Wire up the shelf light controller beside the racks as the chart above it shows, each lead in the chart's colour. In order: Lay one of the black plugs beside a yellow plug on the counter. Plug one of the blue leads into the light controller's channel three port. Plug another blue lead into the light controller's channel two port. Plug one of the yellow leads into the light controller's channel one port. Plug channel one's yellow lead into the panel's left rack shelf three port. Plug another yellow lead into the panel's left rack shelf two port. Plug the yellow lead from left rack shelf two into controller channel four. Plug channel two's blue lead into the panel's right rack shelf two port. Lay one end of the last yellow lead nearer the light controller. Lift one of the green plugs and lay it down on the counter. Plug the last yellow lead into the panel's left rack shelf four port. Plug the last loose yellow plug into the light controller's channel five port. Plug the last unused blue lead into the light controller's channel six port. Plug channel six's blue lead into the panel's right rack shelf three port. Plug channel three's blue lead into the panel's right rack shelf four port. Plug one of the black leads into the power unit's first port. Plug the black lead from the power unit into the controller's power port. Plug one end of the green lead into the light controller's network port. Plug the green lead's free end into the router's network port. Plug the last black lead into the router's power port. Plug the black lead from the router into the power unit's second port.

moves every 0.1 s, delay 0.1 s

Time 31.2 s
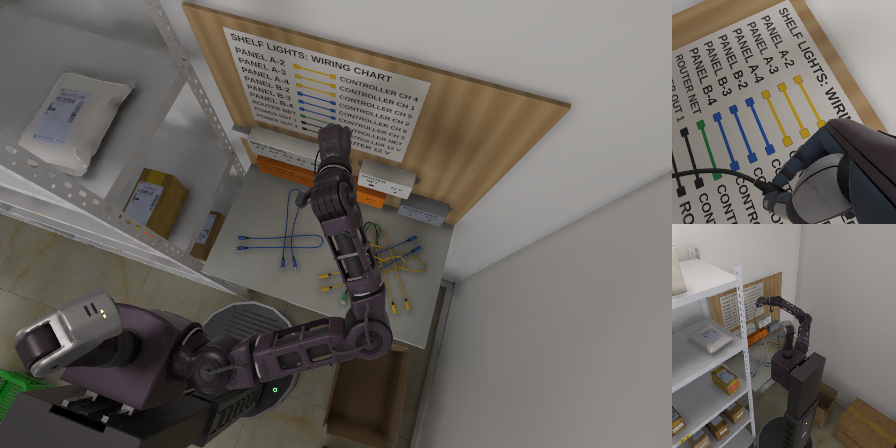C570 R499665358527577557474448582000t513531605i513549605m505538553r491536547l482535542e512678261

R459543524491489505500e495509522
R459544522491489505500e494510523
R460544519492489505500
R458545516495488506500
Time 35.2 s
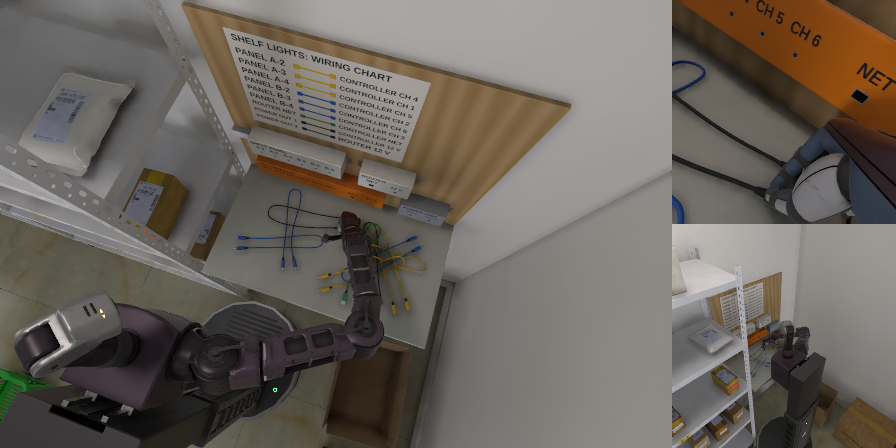C570 R503775346475597506521500598000t514535603i514544604m505537558r491535551l482533547e512708258

hold
Rt499503499i500498499l501500500
Rt499497500i499503500m500500502r500500502l501499502
Rt499490501i499510501
Rt499488501i499512501r500500503l500499503
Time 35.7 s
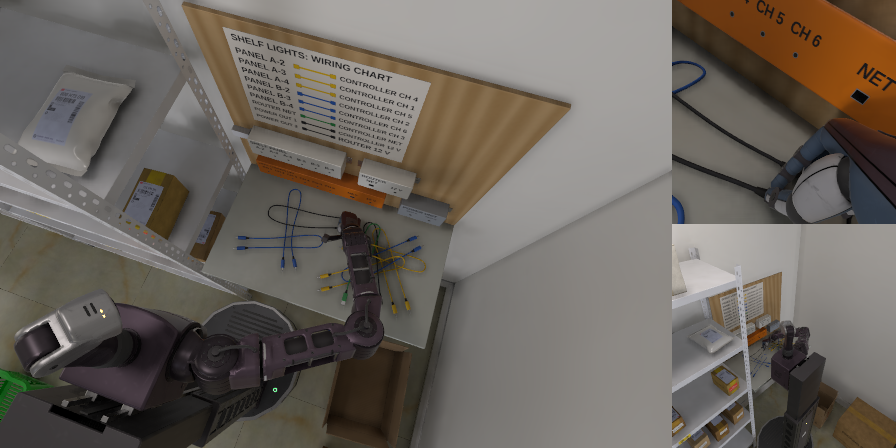C570 R503775346475597506521500598000t514534603i514546604m505537559r491535552l482533547e512708258

Rt499488501m500500502
hold
Rt500497500m500500502r500500501l500500501
Rt500500501m500500502
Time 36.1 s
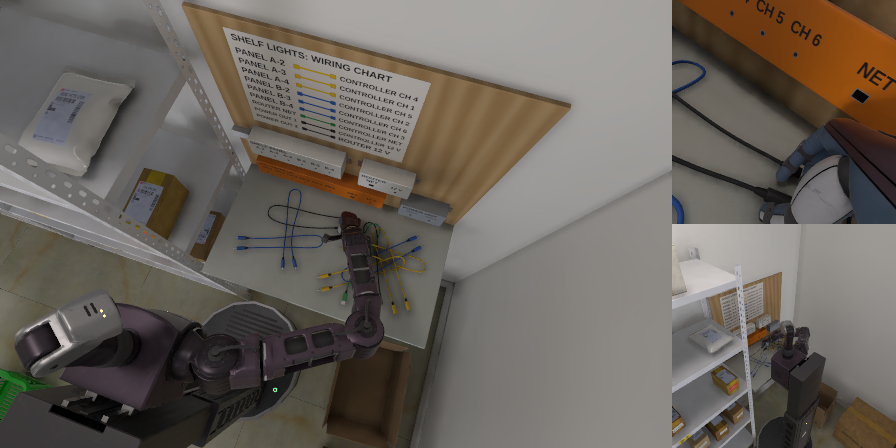C570 R503775346475597506521500598013t512521604i513557605m505537561r491535554l482533549e512708258

R499496500t500501500r500499501
R499491499
R498489499501498499500
R497491498501493498500
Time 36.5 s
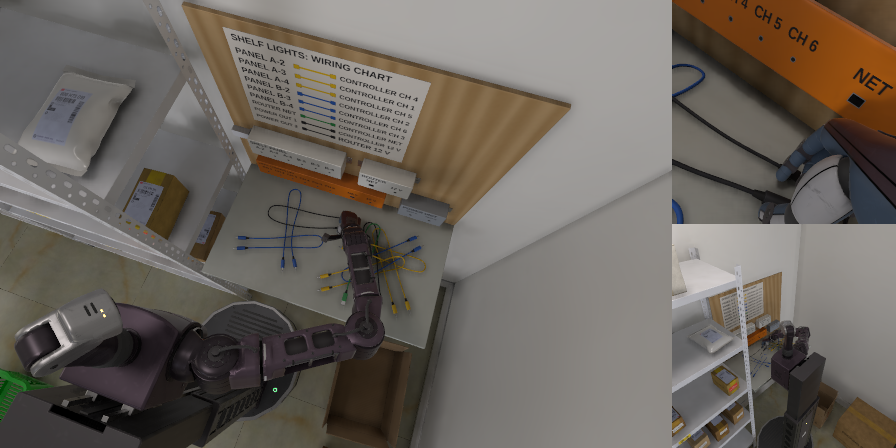C570 R504773346475597506520499598012t512522604i513557605m505537562r492534555l482533550e512708258

R494492498502488498500
R491490497503484497500
R486489497503481496500
R482488497503479495500
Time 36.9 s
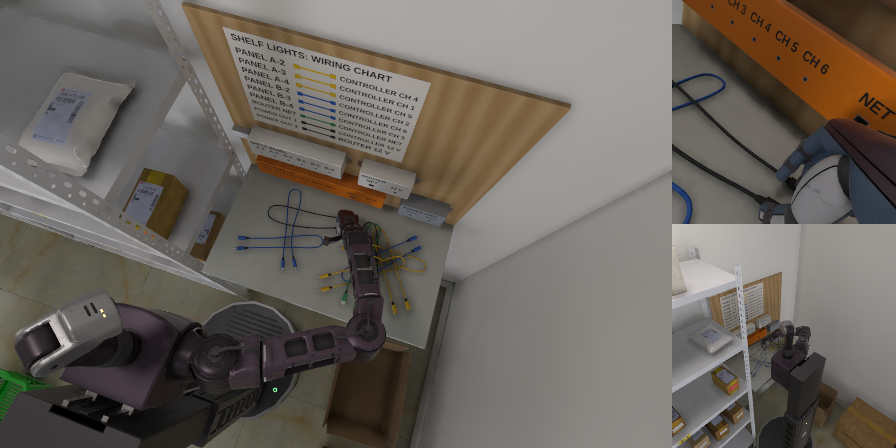C570 R501770345478597505503496600012t512522604i513557605m505537562r492534555l482533550e512707257

R478488497503479496500
R474488497503479496500
R472488498503480496500
R469488498504480496500
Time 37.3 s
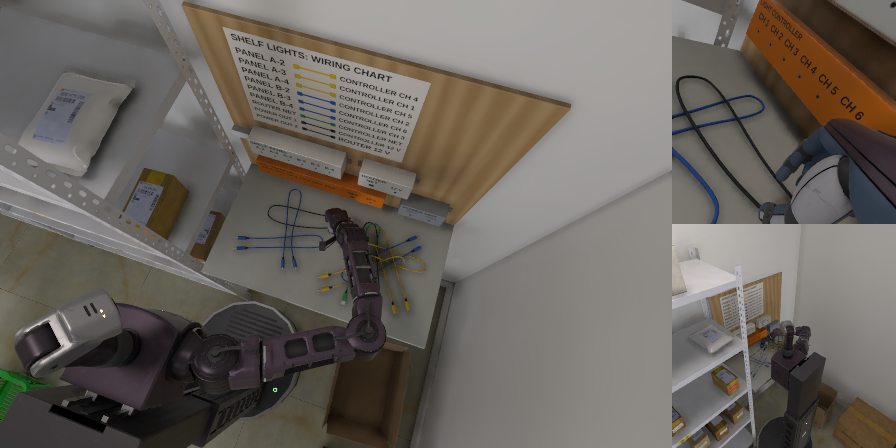C570 R493765344483598503474493596012t512522604i513557605m505537562r492534555l482533550e512706257

R468489498504480496500
R467489498503479496500
R467490499503480496500
R465490499503480496500e498497512
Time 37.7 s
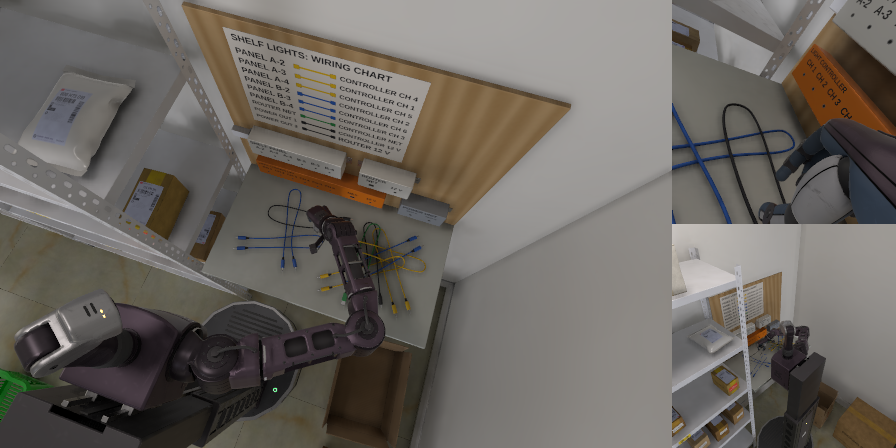C570 R481761343488599504448490585012t512522604i513557605m505537562r492534555l482533550e512706259

R465491499503480495500
R465492498503479495500
R466494499503479496500
R468495499503480496500
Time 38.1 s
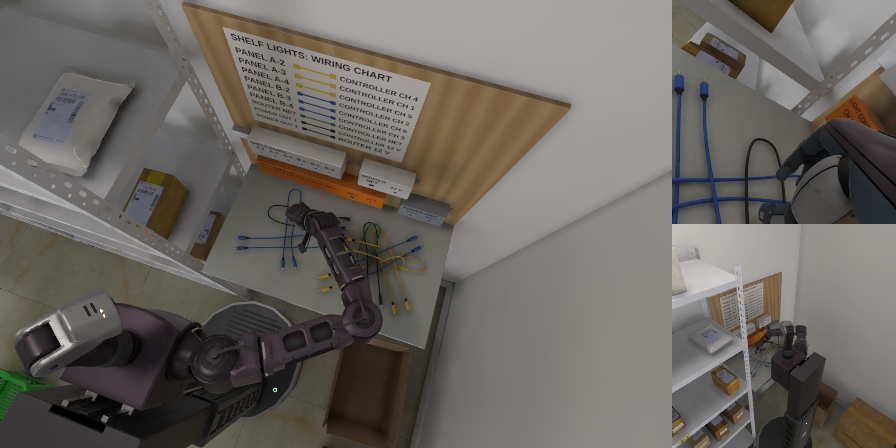C570 R467758343493600505426491566012t512522604i513557605m505537562r492534555l482533550e511706265

R471496499503480496500
R473497499504480496500
R475498499504480496500
R477499499503480496500
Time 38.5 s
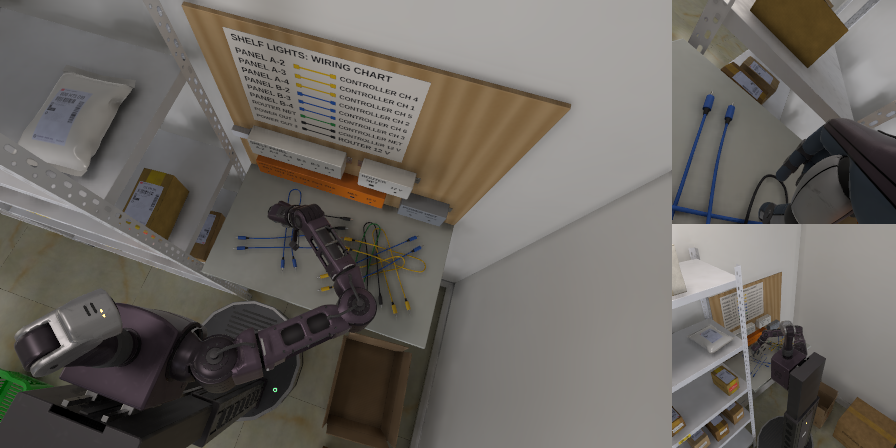C570 R456756343497600509410493543012t512522604i513557605m505537562r492534555l482533550e508707272

R481501499503480496500
R485504500503480496500
R490505499503482496500e493500513
R493504499502485497500
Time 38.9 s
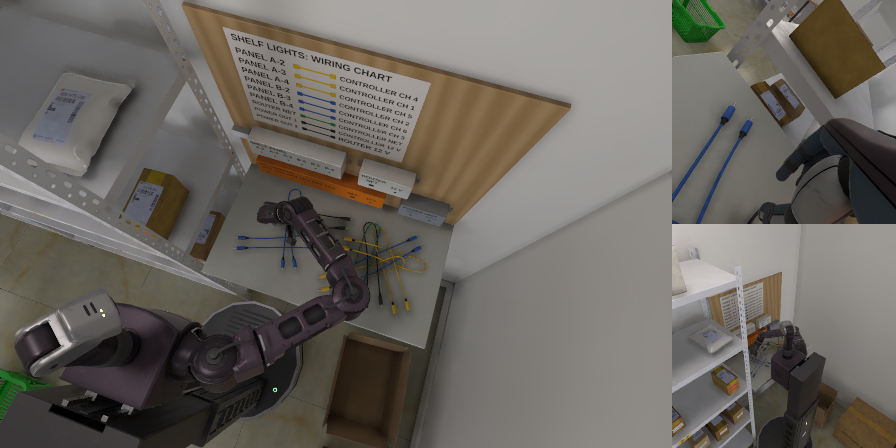C570 R450757344499599513401497516012t512522604i513557605m505537562r492534555l482533550e505709279

R497502499502491498500
R498501499501496499500
hold
hold
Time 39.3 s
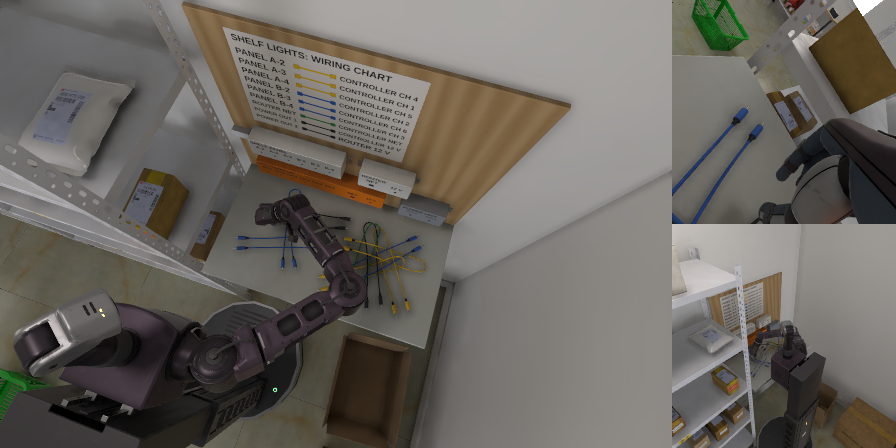C570 R449758343500599515400500505012t512522604i513557605m505537562r492534555l482533550e504708281

hold
hold
R500500500
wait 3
B497497500
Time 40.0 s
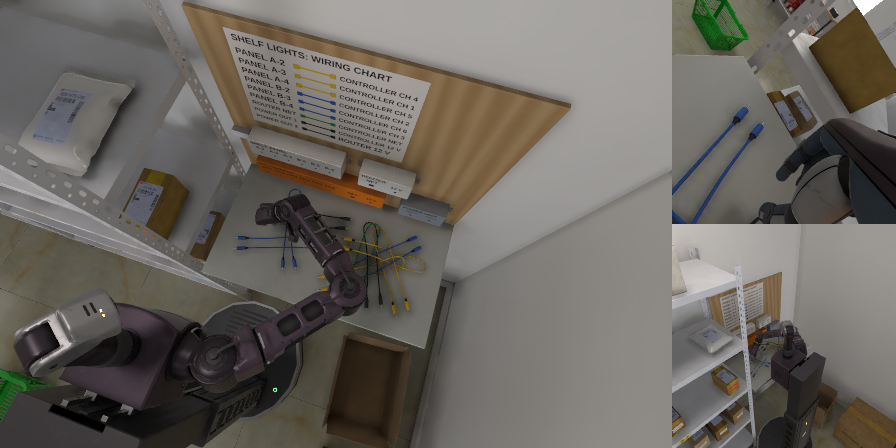C570 R449758344500599515400500505012t512522604i513557605m505537562r492534555l482533550e504708281

B487490500
B474480500
B465473500
B462470500
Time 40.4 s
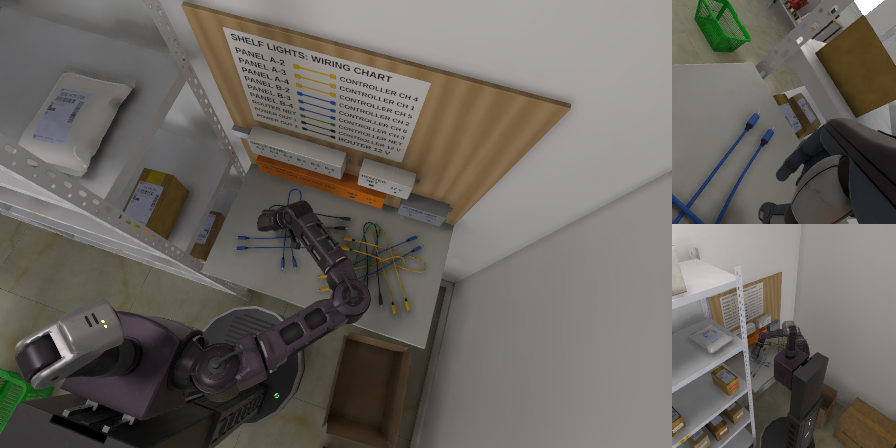C570 R452759336501599514400500505012t512522604i513557605m505537562r492534555l482533550e506708275

B466474500
R498501503 B476481500
hold
hold
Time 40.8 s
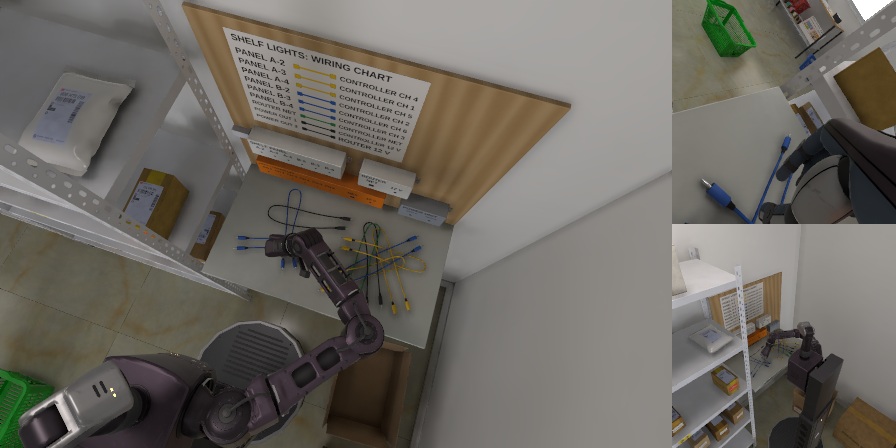C570 R457758319500599515400500505012t512522604i513557605m505537562r492534555l482533550e511708259

hold
hold
hold
hold
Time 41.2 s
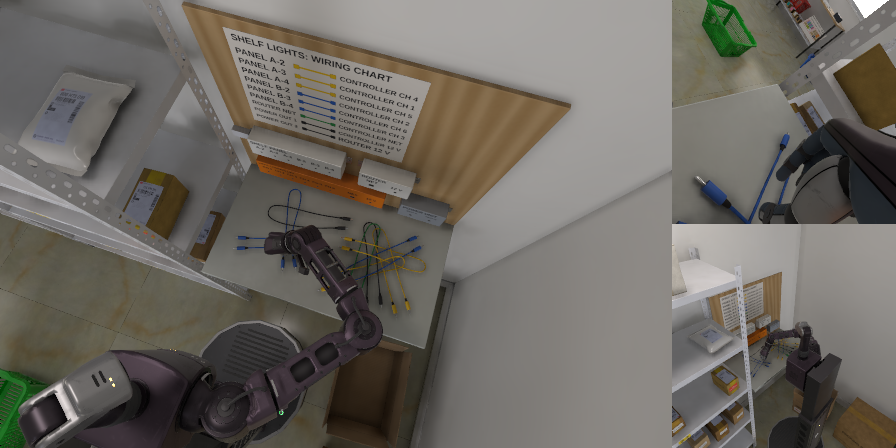C570 R457758321501599514400500505012t512522604i513557605m505537562r492534555l482533550e511708259

hold
hold
R498505500495500500500
R499511500490500500500
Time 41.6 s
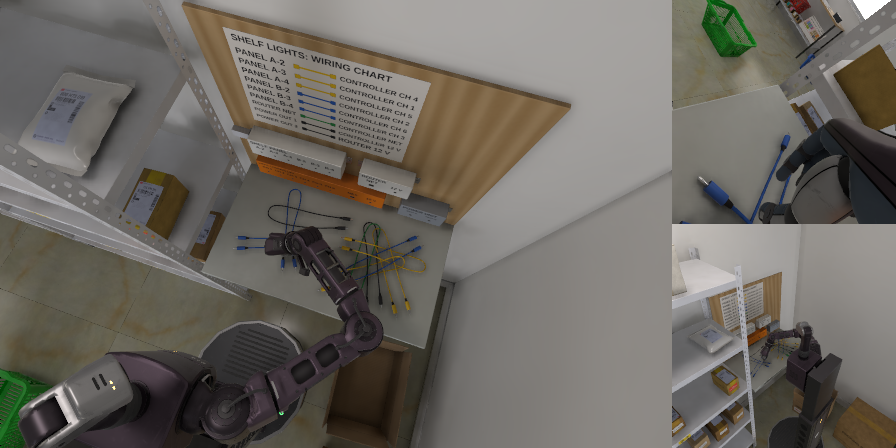C570 R457758321500599514400500505012t512522604i513557605m505537562r492534555l482533550e511708258

R500522503489500500500
R500529506491500500500
R500522504495500500500
R499509501
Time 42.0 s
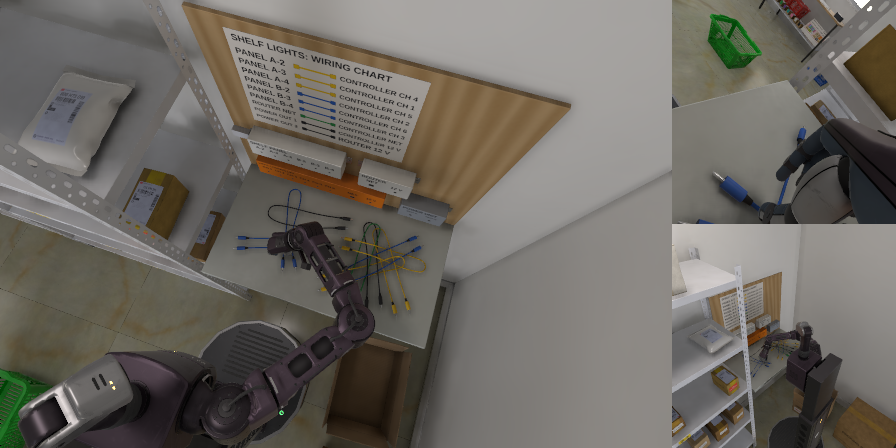C570 R457768322500600500400500505012t512522604i513557605m505537562r492534555l482533550e507712263

hold
hold
hold
R499503495
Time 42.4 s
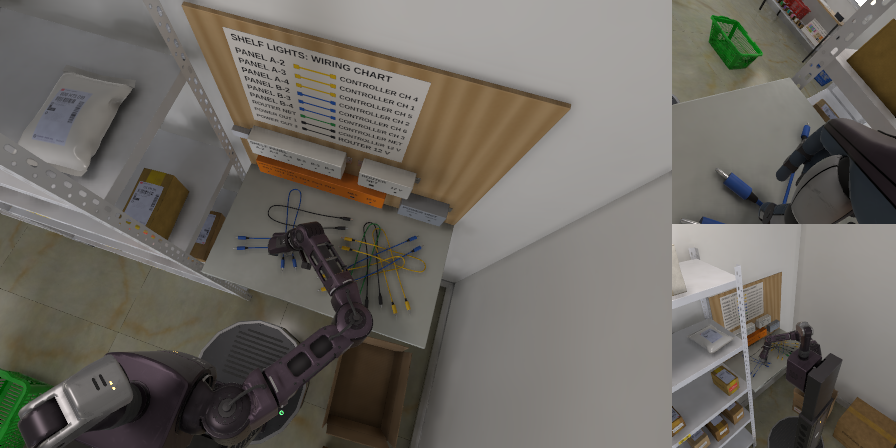C570 R457769322500600500400500505012t512522604i513557605m505537562r492534555l482533550e506713264

R499506490500500499500
R499509488
R499510490500501499500
R499511494
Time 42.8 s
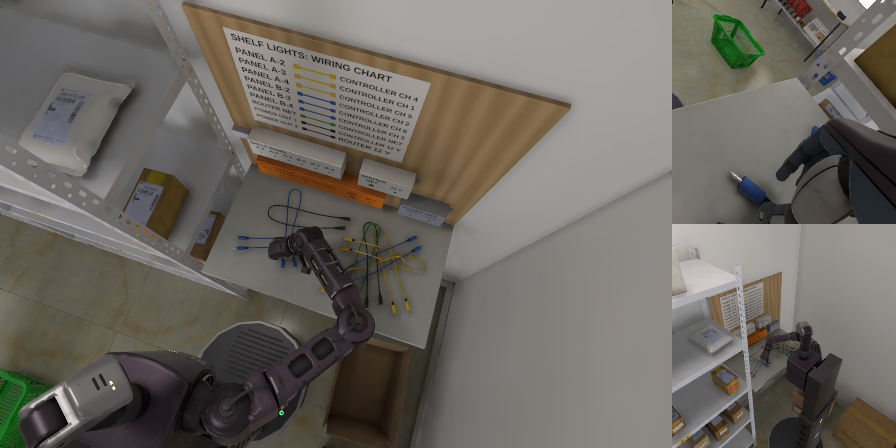C570 R457771319501600500400501505012t512522604i513557605m505537562r492534555l482533550e507714262

R499511497
R499510499
R499508500
R499505500
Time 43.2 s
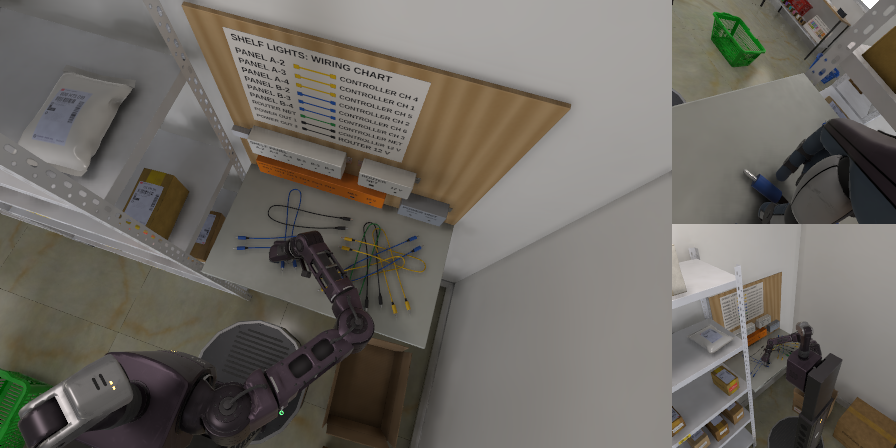C570 R457776317501600500400501506012t512522604i513557605m505537562r492534555l482533550e507716261

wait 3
R499500500
R499501500t500504500i500496500
hold
Rt500504500i500496500
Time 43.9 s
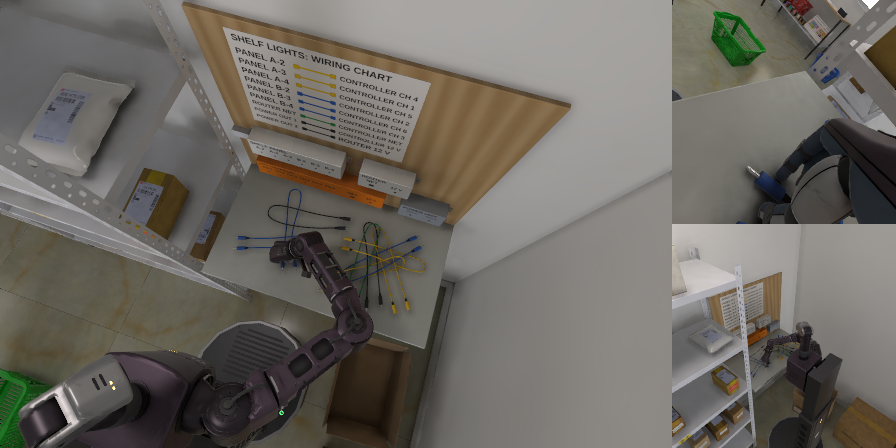C570 R457777318501600500400501506011t512523604i513557605m505537562r492534555l482533550e507717261

Rt500504500i500495500
Rt500504500
Rt500504500i500495500
Rt500504500i501494500
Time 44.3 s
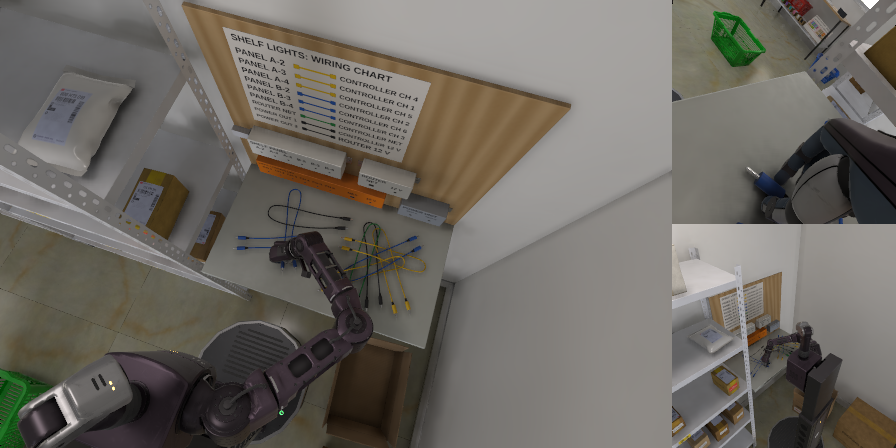C570 R457777318501600500400501506004t513528604i513552606m505537562r492534555l482533550e507717261

Rt500501500i501495500
Rt500504499i501494498m500500499
Rt501509497i502490496m500500497r500500498l501500498
R499501499t501514495i502487494
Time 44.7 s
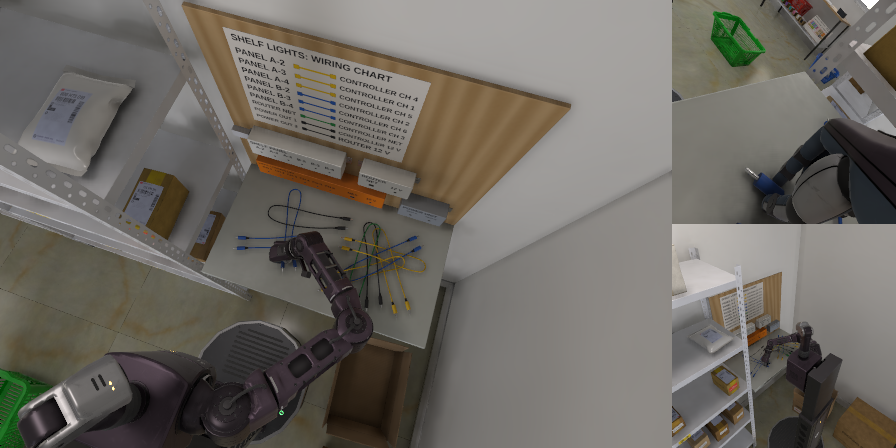C570 R457777318501600500400501506002t513529605i513550606m505537562r492534555l482533550e507717261

R499498499m500500497r500500497
R499496499t501514495i502487495m500500497l501500498
R499496500r500500498
Rm500500497r500500498l500500498
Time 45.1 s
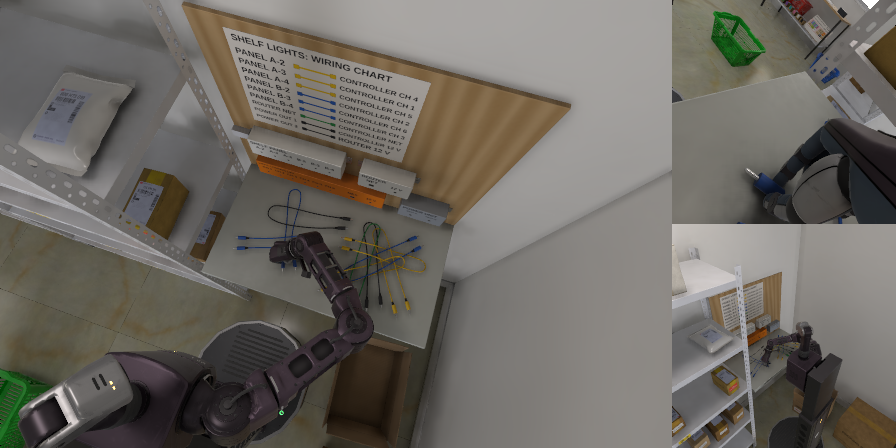C570 R457776317501600500400501506000t512530604i513549605m506537559r492534553l483533548e507717261

hold
Rt502513495m500500497r500500498l500500498
hold
R499495499500501500500m500500498r500500498l500501498
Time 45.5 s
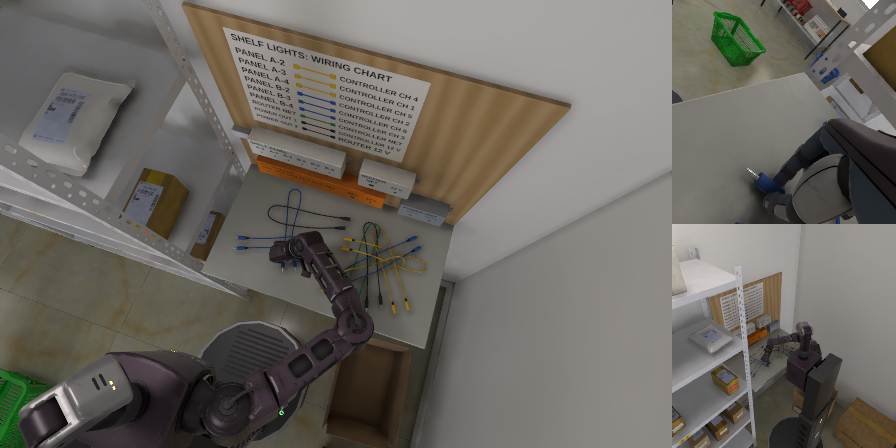C570 R457776318501600500400501506000t512530604i513549605m506537555r492533550l482533545e507717261

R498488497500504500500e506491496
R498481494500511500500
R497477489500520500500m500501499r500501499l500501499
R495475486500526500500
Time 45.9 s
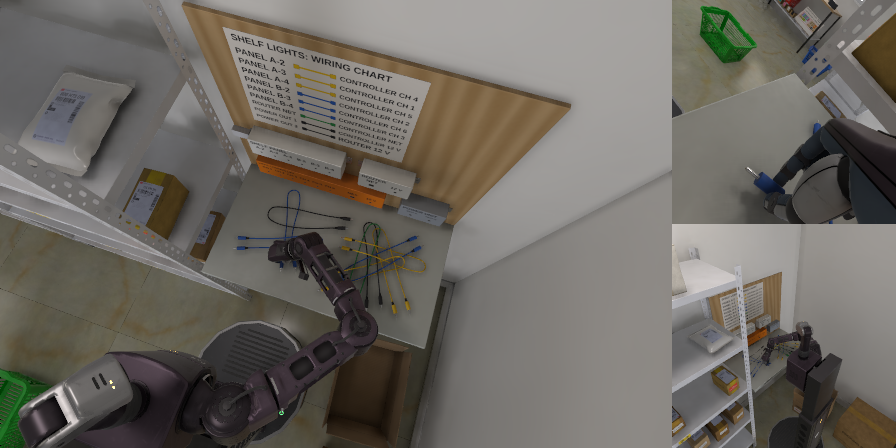C570 R457771316501600500401501516000t513530604i513549605m506537554r492533549l482534544e509714259

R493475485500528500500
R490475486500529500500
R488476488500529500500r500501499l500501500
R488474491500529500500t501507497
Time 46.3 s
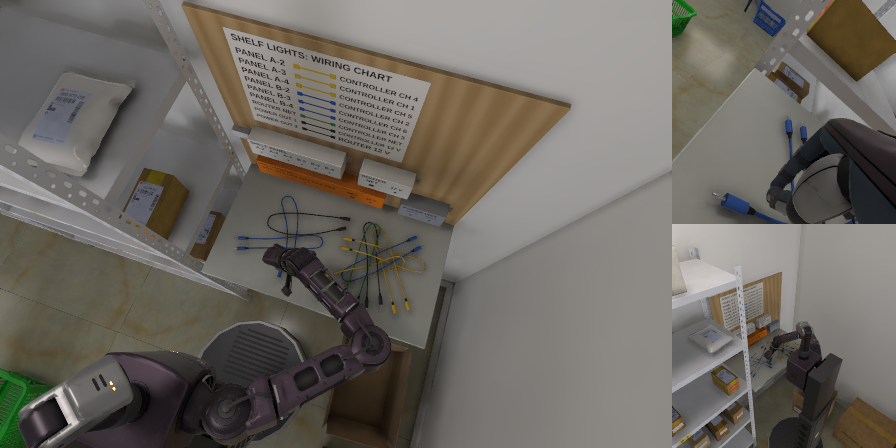C570 R454761311501600500414501552000t513535602i514544603m506538553r492534548l482535543e515708251

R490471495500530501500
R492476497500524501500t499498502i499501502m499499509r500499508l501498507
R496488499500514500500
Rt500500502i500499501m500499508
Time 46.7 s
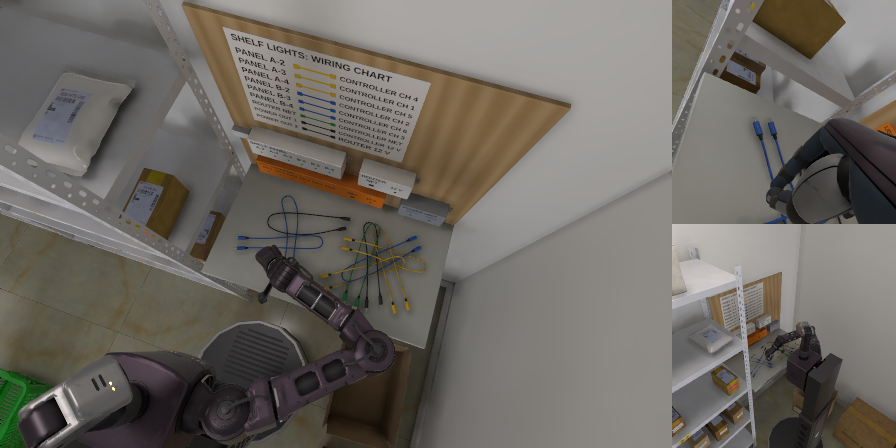C570 R451751309501600500438500578000t513534603i514545605m505537557r492534551l482534546e517705248

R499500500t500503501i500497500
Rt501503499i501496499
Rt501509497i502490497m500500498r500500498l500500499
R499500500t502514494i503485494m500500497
